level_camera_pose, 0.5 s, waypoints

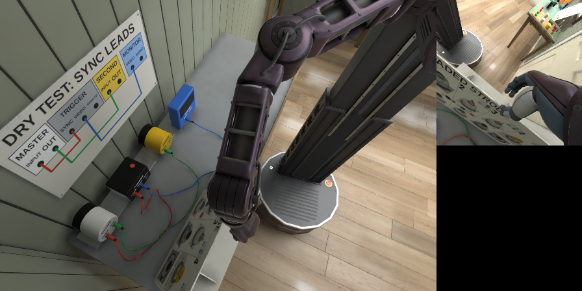R 59 562 123, -37 91 19, 82 41 -39, 25, tips 13 23 103, 19 61 105, 5 61 104, -8 34 55, -18 33 49. Base. Camera 1644, 4 87 49, 100 -5 0
R515641281463591519582541461025t500500500i500500500m500500500r500500500l500500500 B500500500

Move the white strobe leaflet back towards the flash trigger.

R510651282463591518582542461037t499492501i500503500m500504501l500500501
